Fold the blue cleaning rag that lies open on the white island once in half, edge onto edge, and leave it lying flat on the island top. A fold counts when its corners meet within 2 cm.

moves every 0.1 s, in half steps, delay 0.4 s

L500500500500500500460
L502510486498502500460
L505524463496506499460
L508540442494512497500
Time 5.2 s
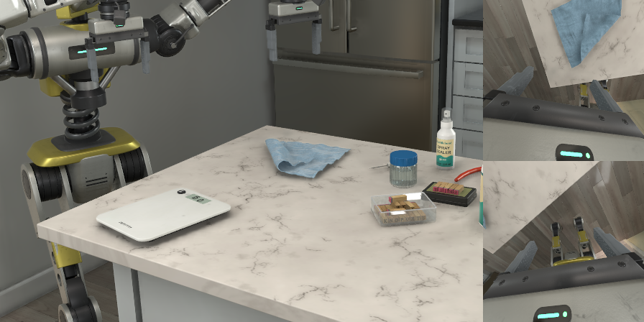C518 R428594693500600500413500452110e363555666 L528595727500600500413500452110e506546796

L512554426491514495460
L513564419489516495460
L513570419489518495471
L512576424487520496500
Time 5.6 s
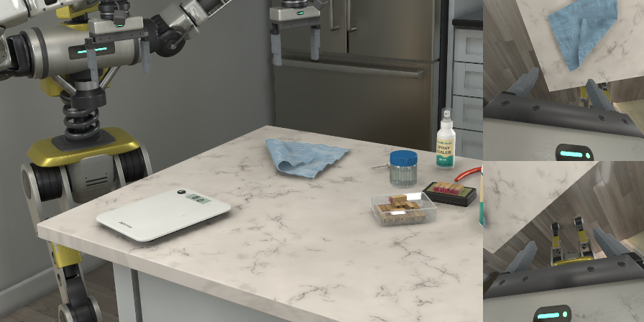C518 R428594693500600500413500452110e363555666 L528597724500600499412500453092e506546793

L510582428485522496500
L510586438485524494500
L507590451483524496500
L503584465484524498500
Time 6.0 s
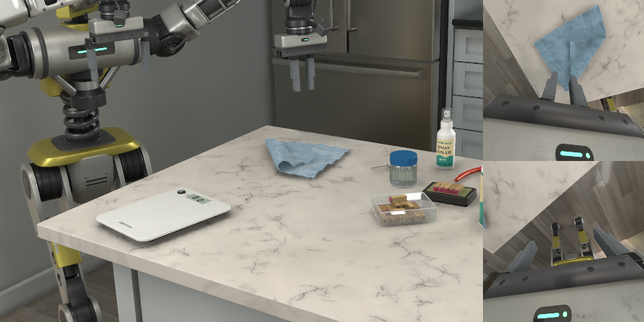C518 R428594693500600500413500452110e363555666 L531613705503600491406500466023e508549780

L503572479486520498500
L501548492490512497500
L500520498496506499500
hold
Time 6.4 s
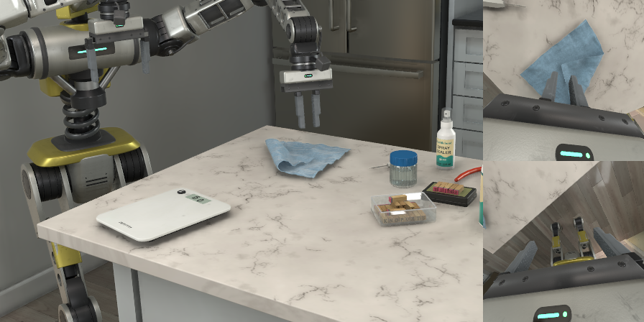C518 R428594693500600500413500452110e363555666 L533631693503598480401499483023e511557771

hold
L500504500
L502524498
L502544498
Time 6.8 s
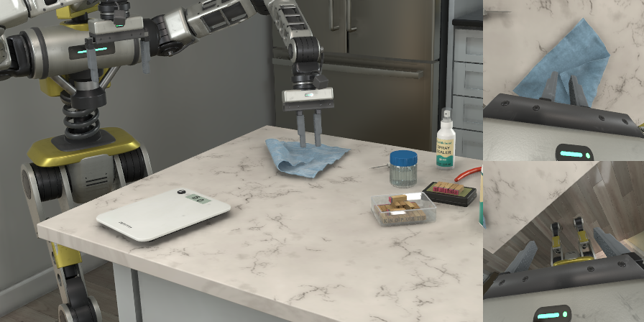C518 R428594693500600500413500452110e363555666 L533640691502597474400500491023e514562771

L502546498500502500500
L502534498
L500518498
hold
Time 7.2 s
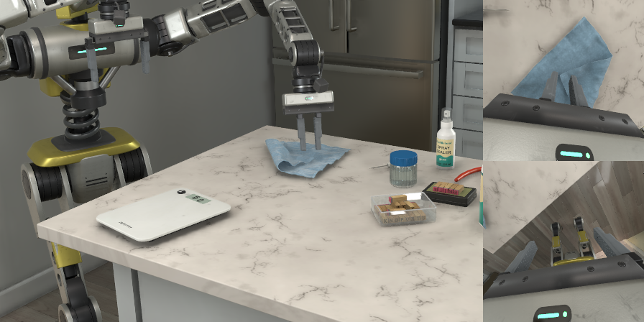C518 R428594693500600500413500452110e363555666 L533643691502597475400500491023e514563770

hold
hold
L498506502500500500496
L498504502
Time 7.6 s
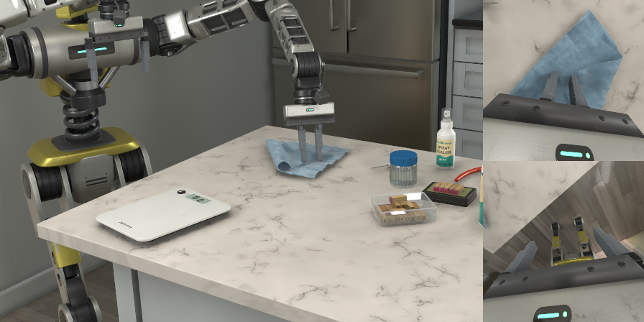C518 R428594693500600500413500452110e363555666 L533648690502596474400500492023e514566768

L500504502502500500496
hold
L500504502500500500496
hold
L500504502502500500497
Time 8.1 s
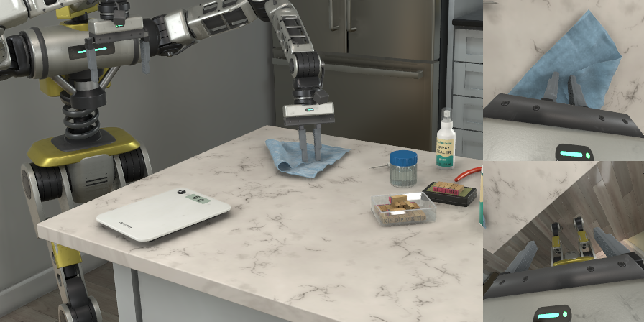C518 R428594693500600500413500452110e363555666 L533648690502596473400500492019e514566768

hold
L502504502500500500497
hold
hold
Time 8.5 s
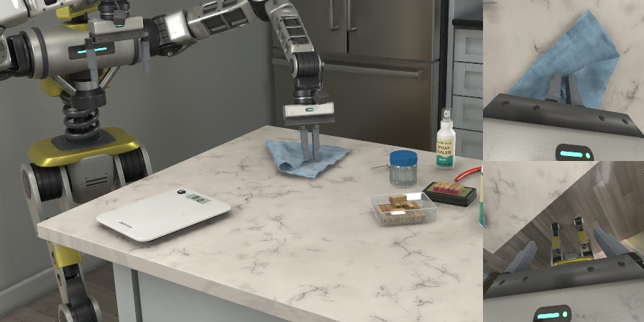C518 R428594693500600500413500452110e363555666 L533648690502596474400500492007e514566768

hold
L486484500501500496500
L472464500503500492500
L455448496502500488500
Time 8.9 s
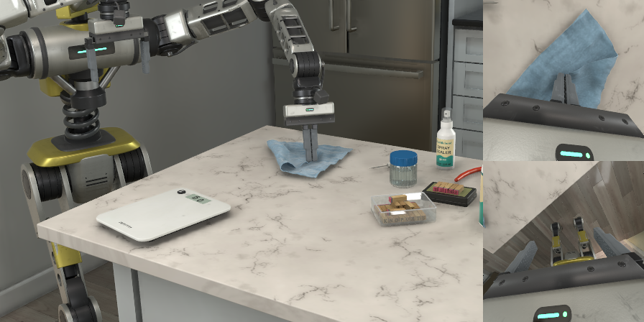C518 R428594693500600500413500452110e363555666 L533648690502596474400500492002e514566768

L441448496502500486500
L427458496500500486500
L419470495500500488500e478462489
L412486494502500488500e488484484
